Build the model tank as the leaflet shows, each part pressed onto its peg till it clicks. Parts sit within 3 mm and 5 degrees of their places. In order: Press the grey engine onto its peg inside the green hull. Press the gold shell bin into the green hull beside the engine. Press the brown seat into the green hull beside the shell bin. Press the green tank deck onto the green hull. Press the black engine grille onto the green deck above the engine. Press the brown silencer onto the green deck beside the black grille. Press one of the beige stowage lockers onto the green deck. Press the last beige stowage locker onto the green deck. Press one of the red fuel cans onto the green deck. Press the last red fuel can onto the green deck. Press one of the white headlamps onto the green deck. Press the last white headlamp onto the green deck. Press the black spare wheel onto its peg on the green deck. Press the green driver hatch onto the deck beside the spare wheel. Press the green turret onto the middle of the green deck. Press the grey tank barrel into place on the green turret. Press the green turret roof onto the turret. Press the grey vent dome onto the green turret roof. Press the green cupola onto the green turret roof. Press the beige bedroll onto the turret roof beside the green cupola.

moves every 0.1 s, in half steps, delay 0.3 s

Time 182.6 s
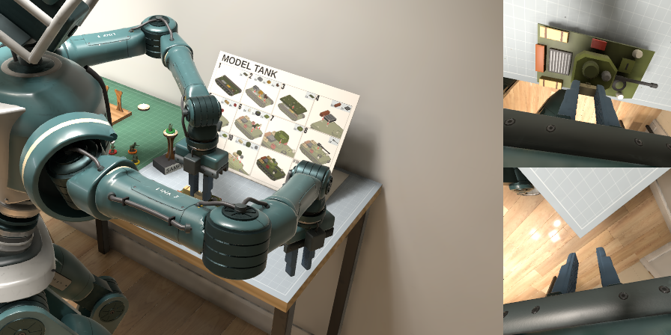C533 R532701463500600500585500553028e500627397 L481695513501600500585500448023e449630580

L498510499
L500512500
L500516500
L500524500
L500532500
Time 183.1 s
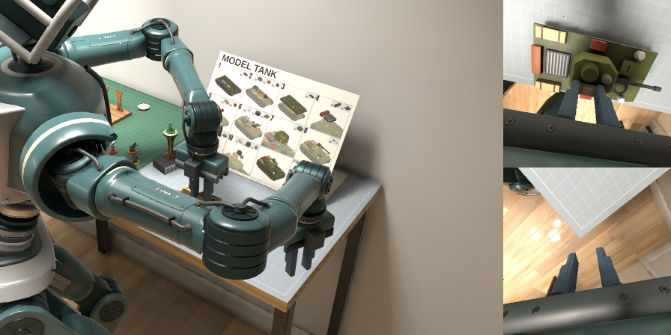C533 R532701463500600500585500553028e500627397 L481699513501600500585500448023e450631580

L500536500
hold
L500534500
L500520500
L500504500
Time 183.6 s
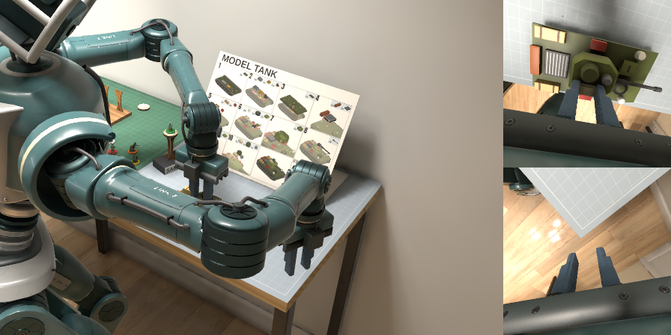C533 R531700463500600500585500553028e500627397 L481699513501600500586499448023e450632579

L500502500
L500500500
hold
hold
L500500500500500500510
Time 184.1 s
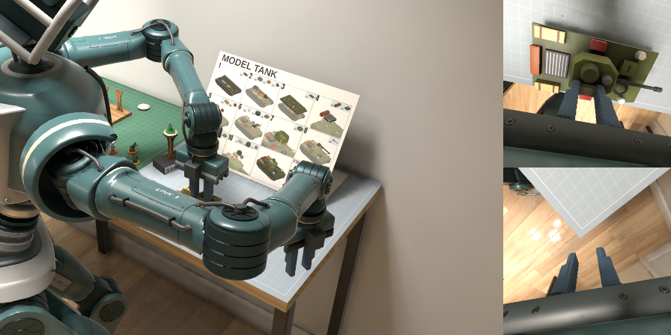C533 R532701463500600500585500553028e500627397 L481699513501600500585499448023e450632580

L500500500500500500505
L500498500
L497478501
L491456499
L469440497
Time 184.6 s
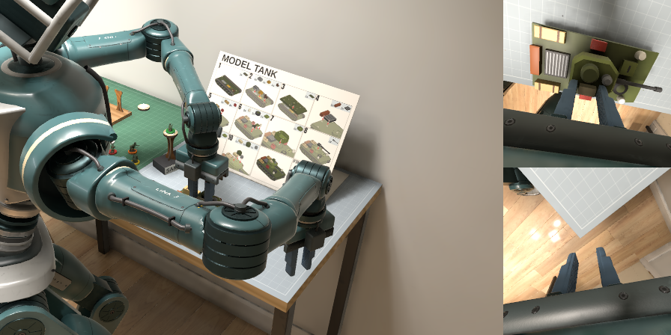C533 R532701463500600500585500553028e500627397 L481699513501600500585499448028e450632580

L447434495500500500525
L433436494
L433444494
L448460496
L466474498
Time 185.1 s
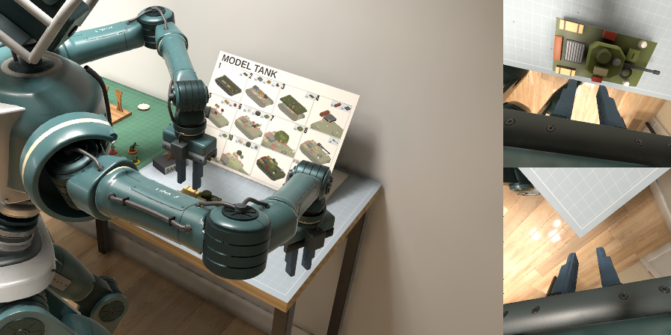C533 R532701463500600500585500553028e500627397 L470683512501600500585499448040e447623583

L485488498
hold
L500500500
hold
hold
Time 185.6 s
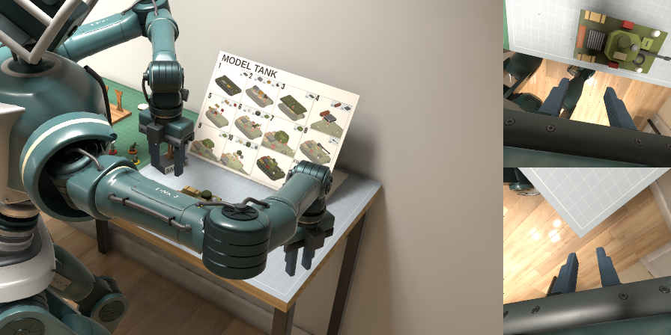C533 R532701463500600500585500553028e500627397 L462677511501600500586499448053e445618584

hold
hold
hold
hold
hold
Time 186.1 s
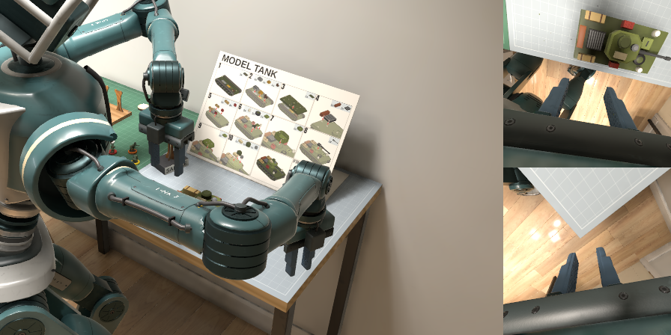C533 R532701463500600500585500553028e500627397 L462676511501600500585499448053e445619584

hold
hold
hold
hold
hold
